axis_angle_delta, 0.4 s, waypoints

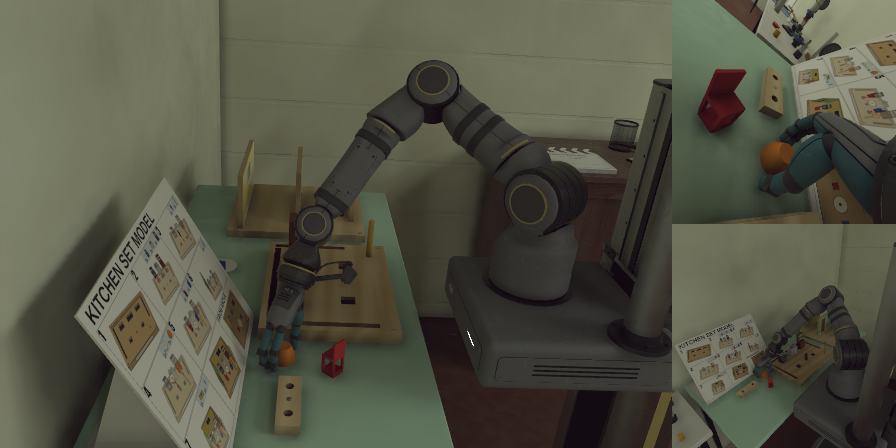R 469 68 -6, 0 0 -100, 50 87 0, 54, tips 12 6 104, 18 72 105, 4 72 105. Base. Camera 449 933 621, -6 -91 -41, -100 3 6

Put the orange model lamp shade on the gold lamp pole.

position: -0.1 0.0 0.0; gripper: 3.7; thumb: 0.0 0.8 0.0; index: 0.0 -0.5 0.0; middle: -0.1 -0.3 0.0
base: 0.0 0.0 0.0
